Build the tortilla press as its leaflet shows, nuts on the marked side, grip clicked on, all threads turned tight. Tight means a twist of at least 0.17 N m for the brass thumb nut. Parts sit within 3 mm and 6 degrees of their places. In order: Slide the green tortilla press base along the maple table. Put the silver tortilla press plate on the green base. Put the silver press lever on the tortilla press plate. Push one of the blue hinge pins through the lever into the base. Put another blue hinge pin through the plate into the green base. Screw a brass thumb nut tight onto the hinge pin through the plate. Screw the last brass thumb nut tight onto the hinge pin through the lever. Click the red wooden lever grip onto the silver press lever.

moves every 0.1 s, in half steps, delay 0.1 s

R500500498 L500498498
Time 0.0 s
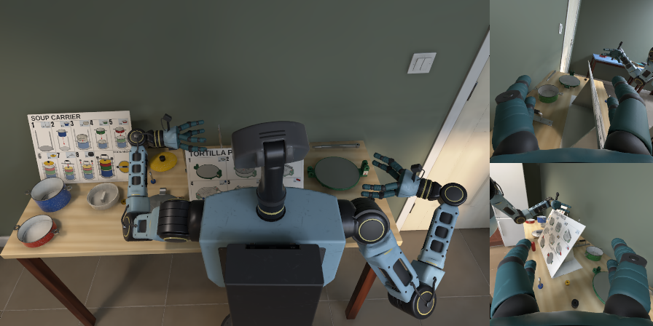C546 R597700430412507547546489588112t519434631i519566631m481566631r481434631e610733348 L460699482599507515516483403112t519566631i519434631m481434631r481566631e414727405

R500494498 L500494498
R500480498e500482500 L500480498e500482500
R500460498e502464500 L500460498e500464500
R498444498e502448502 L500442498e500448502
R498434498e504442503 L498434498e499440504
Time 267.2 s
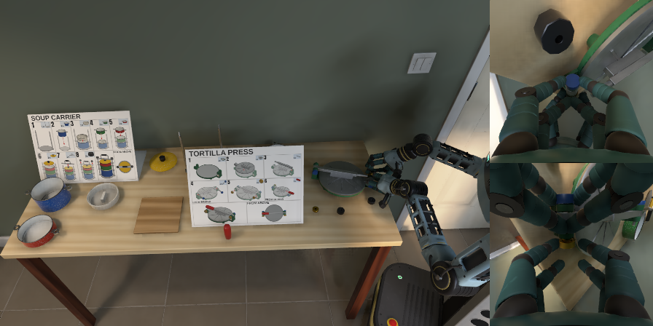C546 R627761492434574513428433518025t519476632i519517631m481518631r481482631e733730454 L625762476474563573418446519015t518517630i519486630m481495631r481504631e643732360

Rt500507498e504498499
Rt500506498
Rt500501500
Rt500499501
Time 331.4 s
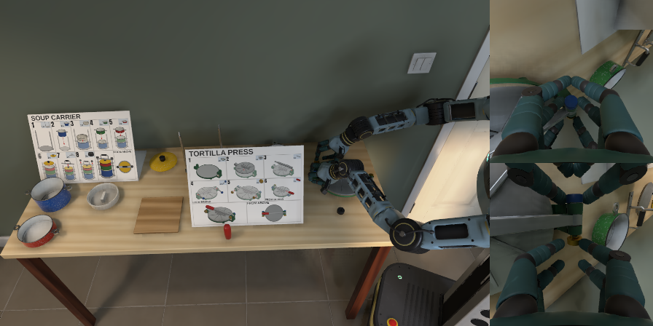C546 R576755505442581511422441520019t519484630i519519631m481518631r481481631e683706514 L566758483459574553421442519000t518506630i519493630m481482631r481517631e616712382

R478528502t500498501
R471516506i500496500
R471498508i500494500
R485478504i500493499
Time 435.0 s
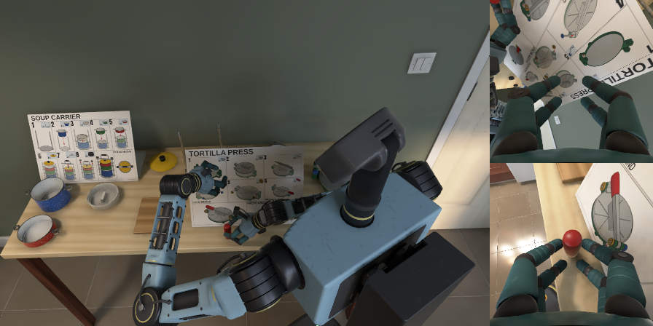C546 R485763421432571516523500597025t518481632i519522631m481515631r481486631e597721429 L474708440540560569436464568030t518523631i519477631m481477631r481523631e448703330

Rm500495500r500505500
Rr500505500
Rm500495500r500505500
Rm500495500r500505500
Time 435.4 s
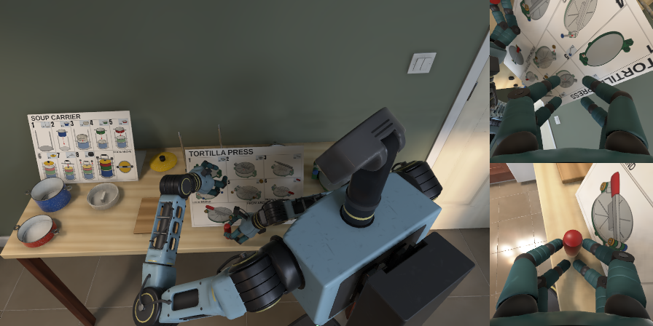C546 R485763421432571516523500597025t518481631i519523631m481509631r481491631e597721429 L474708440540560569436464568030t518523631i519477631m481477631r481523631e448703330

Rt500502499i500499500m500499499r500501499
Rt500513495i500482494m500484491r500516491
Rt500523489i500467485m500470480r500530479
Rt500528484i500459475m500463470r500537469
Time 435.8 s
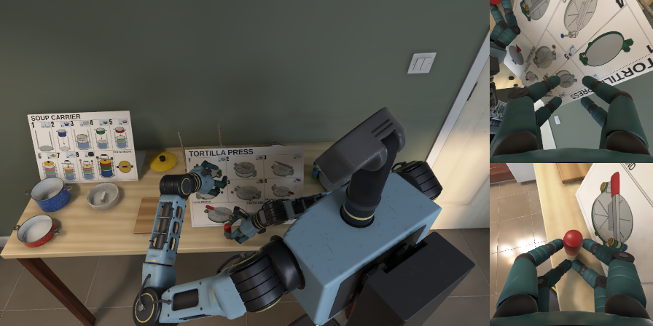C546 R485763421432571516523500597022t518483631i519522631m481507631r481494631e597721429 L474708440540560569436464568030t518523631i519477631m481477631r481523631e448703330

Rt500527485m500464471r500536470
Rt500525486i500459475
R502496501t500525487r500536471
R502492501
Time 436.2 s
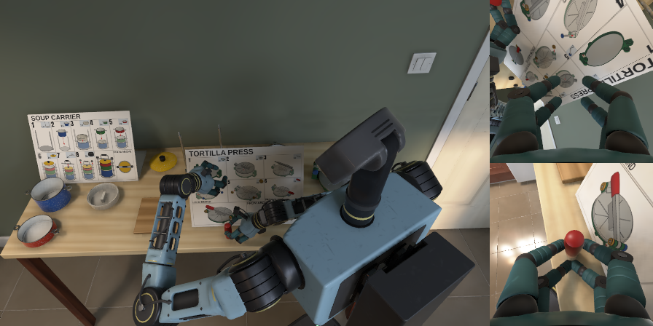C546 R485763421432571516523500597019t518486629i519521631m481505630r481496630e597721429 L474708440540560569436464568030t518523631i519477631m481477631r481523631e448703330

R502480501e496492510
R501470498e497490513
R501458498e495488515
R501452498e495488515
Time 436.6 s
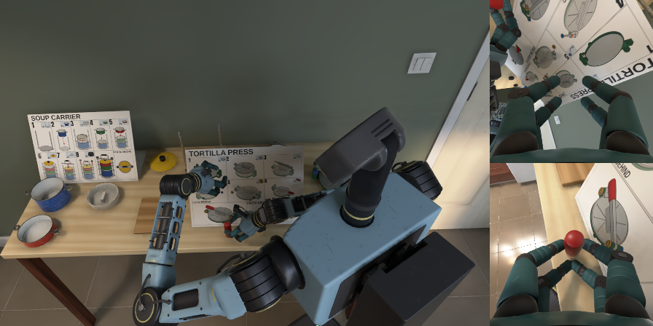C546 R484760422432571516523500597019t518486629i519521631m481505630r481496630e597721430 L474708440540560569436464568030t518523631i519477631m481477631r481523631e448703330

R503456500
R503466500
R503480500
hold
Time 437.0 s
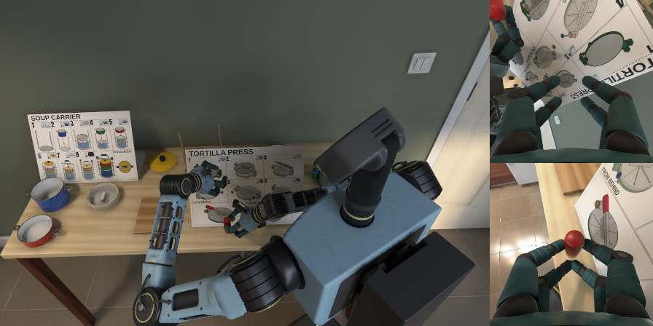C546 R484753422432571516523500597019t518486629i519521631m481505630r481496630e596719432 L474708440540560569436464568030t518523631i519477631m481477631r481523631e448703330

hold
hold
R503498500
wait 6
R507488504 L503490500
R515472507t501524488i500459474 L503476500
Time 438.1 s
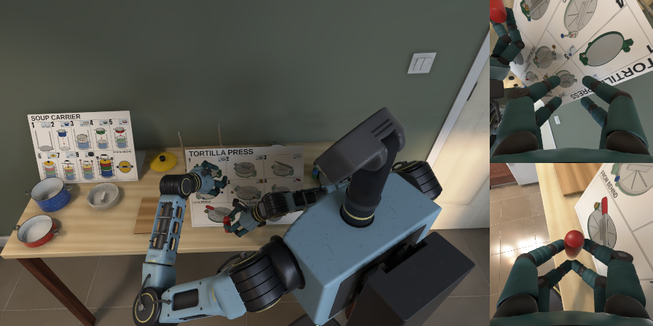C546 R484753422432571516523500597019t518486629i519521631m481505630r481496630e596719432 L474708440540560569436464568030t518523631i519477631m481477631r481523631e448703330

R528442516 L503452500
R540412524e527474536 L503428500
R553382533e533462547 L504414498
R562362538e536452553 L504410498
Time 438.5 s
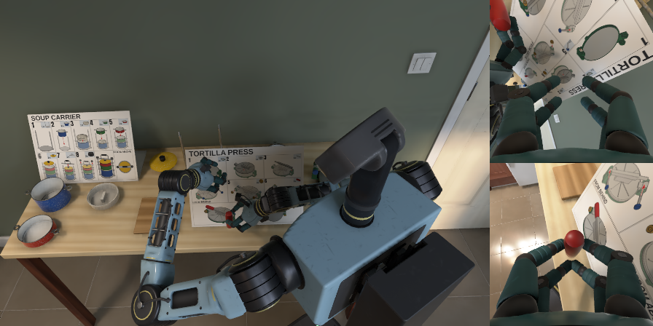C546 R488746424431571516523500597019t519486629i519520630m481505630r481496630e599717435 L474703440540560569436464568030t518523631i519477631m481477631r481523631e447701332

R569350539e535446554 L504424498
R571346540e532440552 L504446498
R571344540e529438549 L503468500
R571344540e526434546 L503482500
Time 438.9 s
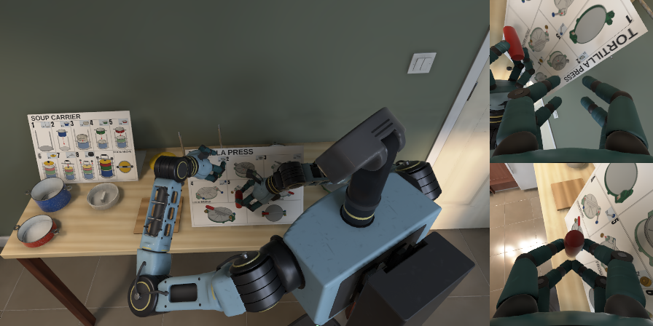C546 R498724430431571516524501597019t519486629i519520630m481505630r481496630e604709443 L475691440539560569436464568030t518523631i519477631m481477631r481523631e445697336

R571344540e520432544
R571344540e519430543
R572342542
R571344540
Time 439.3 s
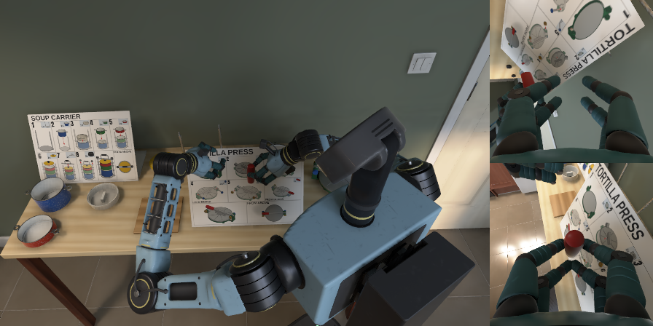C546 R508700437431571516523501597019t519486629i519520630m481505630r481496630e608699450 L475688440540560569436464568030t518523631i519477631m481477631r481523631e445696337

R566354536
R560370531
R546400524
R534428516
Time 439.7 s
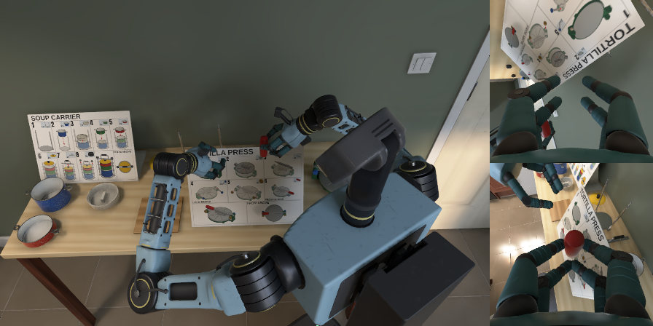C546 R519677443431571516523500597019t519486629i519520630m481505630r481496630e610688455 L475688440540560569436464568030t518523631i519477631m481477631r481523631e445696337

R519458509
hold
R504490501
hold
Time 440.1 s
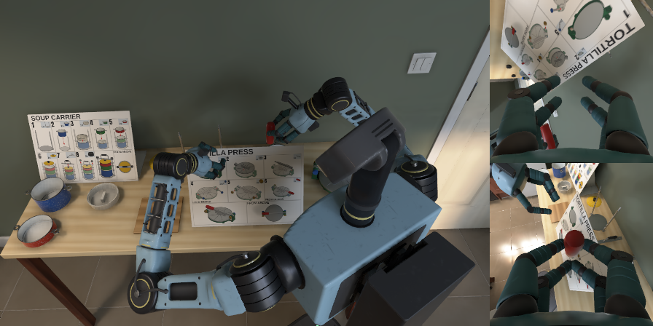C546 R523668445432571516523500597019t519486629i519520630m481505630r481496630e610684456 L475688440540560569436464568030t518523631i519477631m481477631r481523631e445696337

hold
hold
Ri501459473
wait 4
R503498497
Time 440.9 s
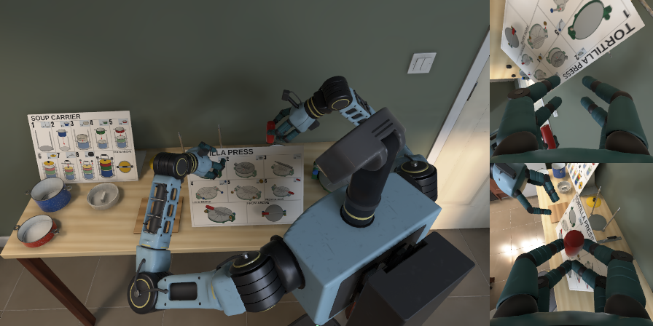C546 R523668446432571516523500597019t519486629i519520630m481505630r481496630e610683456 L475688440540560569436464568030t518523631i519477631m481477631r481523631e445696337

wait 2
B498497496
B493487483
B485473464
R516498500t499524489i501459473 B478460448
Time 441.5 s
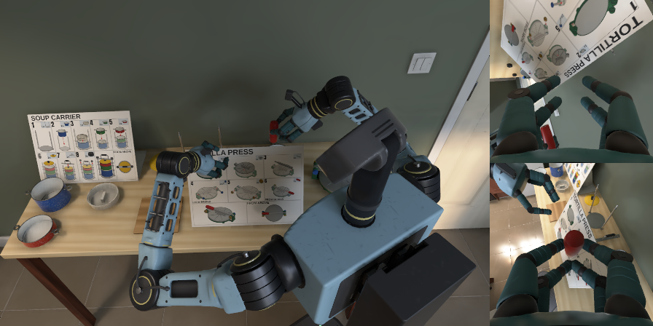C546 R527668446433572518526500596019t519486629i519520630m481505630r481496630e614683456 L479689442542560568438465570030t518523631i519477631m481477631r481523631e447696340

Ri501459473 B472453438
Ri501459473 B470450434
Rt500525488i501459473 B472453437
Ri501460474 B477460447
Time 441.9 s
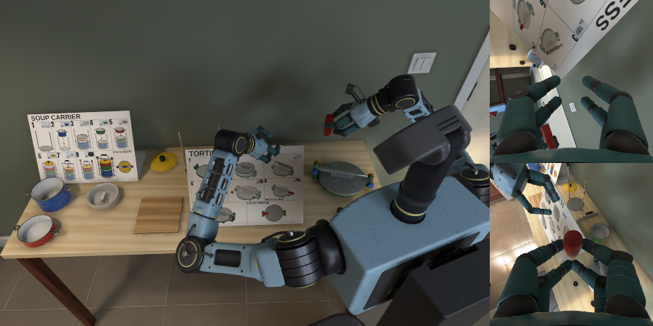C546 R573668452436571530543501590019t518485630i519520630m481505630r481496630e653683446 L524688456553561559452464580030t518523631i519477631m481477631r481523631e469696360

Ri501460474 B484472462
Ri501460474 B492486480
Ri501460474 B498490488
Ri501460474 B501481481
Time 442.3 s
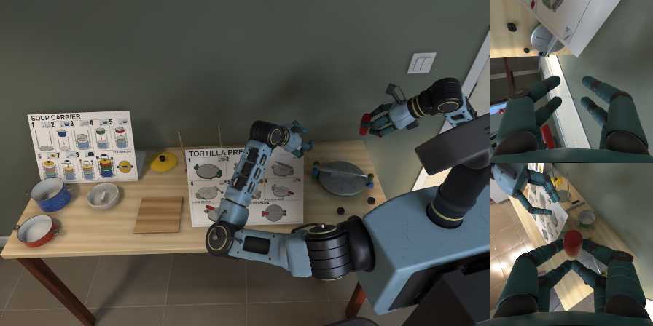C546 R594667450439571536551500586019t518485630i519520630m481505630r481496630e678683435 L546688460558560554459464584030t518523631i519477631m481477631r481523631e486696371

Ri501460474 B502465467
Ri501460474 B501453454
Ri501460474 B500447448
Ri501460474 B500448449
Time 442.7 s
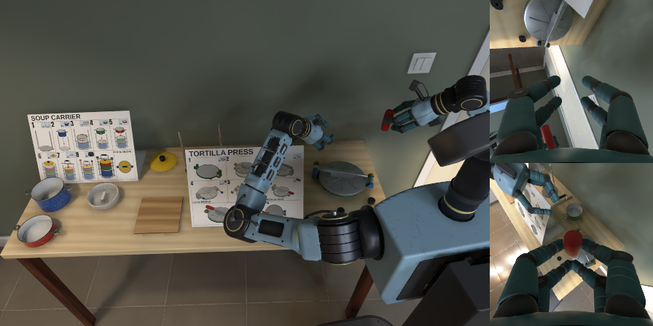C546 R618668455444571542560500580019t518485630i519520630m481505630r481496630e699683431 L572689469564560548468464588030t518523631i519477631m481477631r481523631e501696385

Ri501460474 B500456458
Ri501460474 B500470471
R480498496i501460474 B500487486
Ri501460474
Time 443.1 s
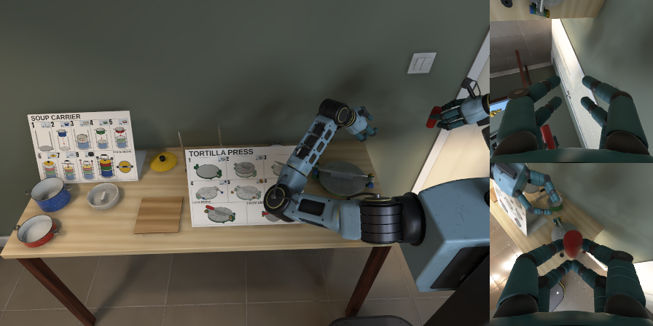C546 R648668456448571548568501573019t518485630i519520630m481505630r481496630e726683424 L604688475568561541478464591030t518523631i519477631m481477631r481523631e525696400

Ri501460474
Ri501460474
hold
hold
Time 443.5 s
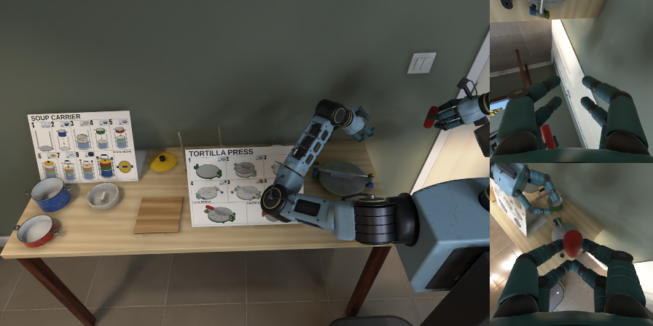C546 R646668456449571548568500573019t518485630i519520630m481505630r481496630e727683423 L601689475569560541478464591030t518523631i519477631m481477631r481523631e526696401

hold
hold
L496500497
hold
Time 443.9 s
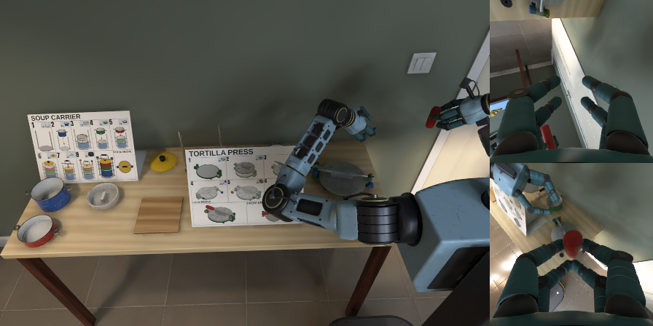C546 R647668456449571548568500573019t518485630i519520630m481505630r481496630e727683423 L602688475569560541478464591030t518523631i519477631m481477631r481523631e526696401

hold
hold
R500506500505494497500 L500510500498502508500t500502500i500498500m500498500r500502500
R498514502510486492500 L499528504496502518500
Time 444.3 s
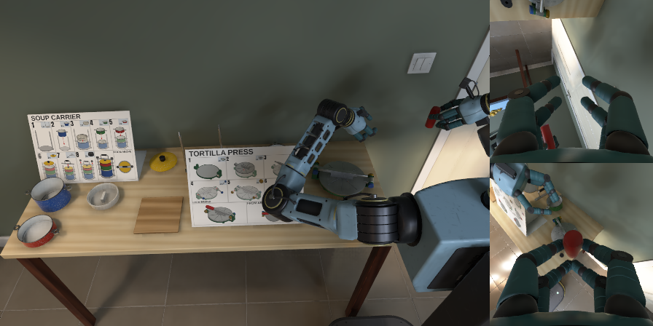C546 R647668456449571548568500573019t518485630i519520630m481505630r481496630e727683423 L602689475569560541478464591030t518523631i519477631m481477631r481523631e526696401

R495530507518468483500 L498560512493506535500
R492546511527454475500 L496590520487508553500
R491562516537438467500 L495620527482514570500
R488574518547426460500 L491642533477516583500
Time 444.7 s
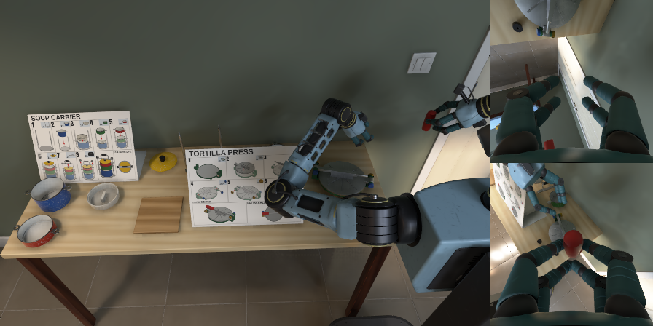C546 R645673458447571546554486583019t518485630i519520630m481505630r481496630e729685421 L601699477557574535488465593034t518525631i519475631m481475631r481525631e528695404

R488580520551418457500 L491656535472520590500
R488584520553416458500 L491660535469522592500
R485584522553416458500 L491650533468522587500
R485584522555414460500 L492634529472520578500
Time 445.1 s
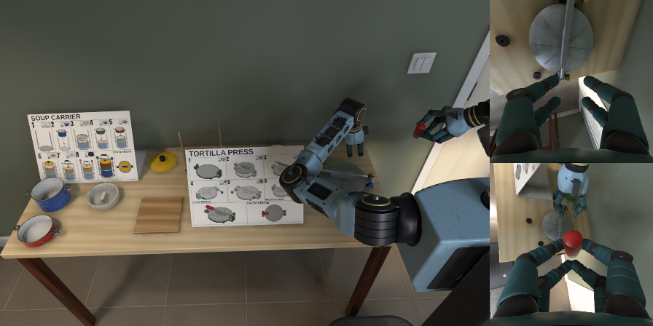C546 R643685461444572542509455589019t518485630i519520630m481505630r481496630e732690417 L599724483520596517512480597034t518525631i519475631m481475631r481525631e539692415

R485582522557414460500 L492602521478516561500
R486582520556414462500 L494570511485510542500
R484582519558414463500 L495538505491506525500
R484584519558414465500
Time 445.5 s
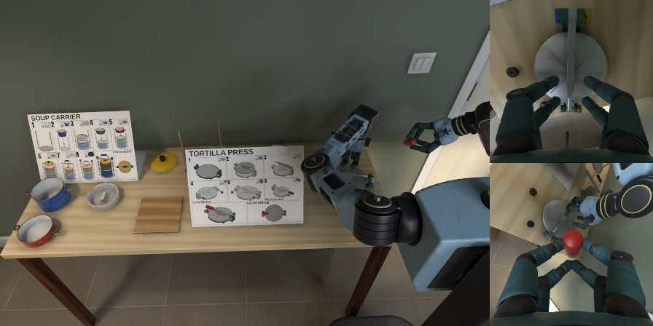C546 R641699465441572537460435564019t518485630i519520630m481505630r481496630e734693414 L597740486490599504524499597034t518525631i519475631m481475631r481525631e554690424

R484584521560414467500 L498506500
R484584521560416467500
R485584522561416469500
R484582521563416470500
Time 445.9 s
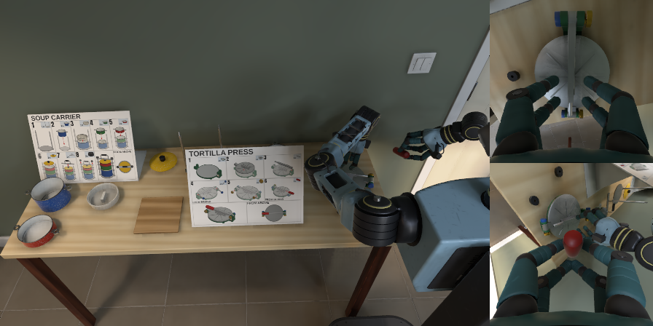C546 R638712468438572531428432516019t518485630i519520630m481505630r481496630e734695412 L597742487486599502524501597034t518525631i519475631m481475631r481525631e557690425

R484582521563414472500
R484582521565414472500
R484584521564414474500
R485584522566416476500
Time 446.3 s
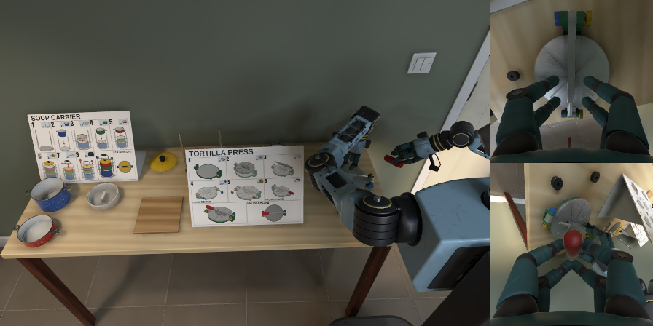C546 R635725472435572526425448459019t518485630i519520630m481505630r481496630e732697412 L597742487486599503524501597034t518525631i519475631m481475631r481525631e557690425

R485584522566416476500
R486582520566416478500
R486576520563422480500
R486566518556430485500
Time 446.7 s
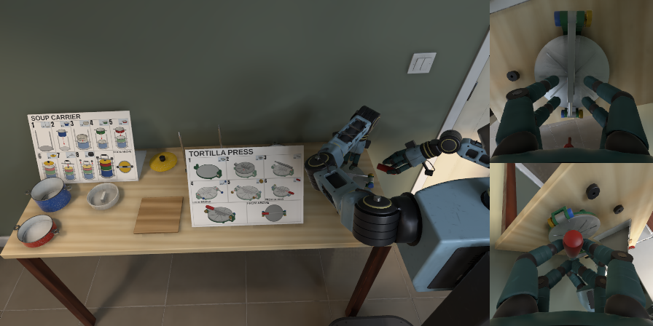C546 R633739476433571521450478416019t518485630i519520630m481505630r481496630e728700414 L597742487486599503524501597034t518525631i519475631m481475631r481525631e557690425

R489550512543448488500
R493534507530464492500
R495518503519480496500
R498508502511490496500
